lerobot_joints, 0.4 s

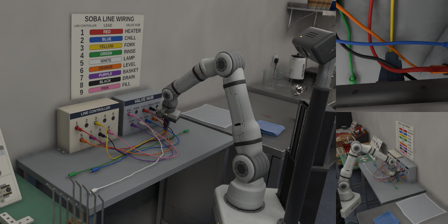R joints 49 20 108 -21 36 80, 388 -445 26, 4 -36 -93, 91 -38 18, 0. Torso joints 370. Base. Camera 436 1271 681, -3 -95 -32, -100 0 9
{"j1.pos": 48.9, "j2.pos": 20.0, "j3.pos": 108.1, "j4.pos": -20.5, "j5.pos": 36.3, "j6.pos": 80.4, "grip.pos": 0, "t1.pos": 369.8, "forward.pos": 0.0, "left.pos": 0.0, "turn_left.pos": 0.0}

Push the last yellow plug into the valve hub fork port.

{"j1.pos": 48.8, "j2.pos": 19.9, "j3.pos": 108.2, "j4.pos": -20.6, "j5.pos": 36.4, "j6.pos": 80.5, "grip.pos": 0, "t1.pos": 369.2, "forward.pos": 0.0, "left.pos": -0.1, "turn_left.pos": 0.0}
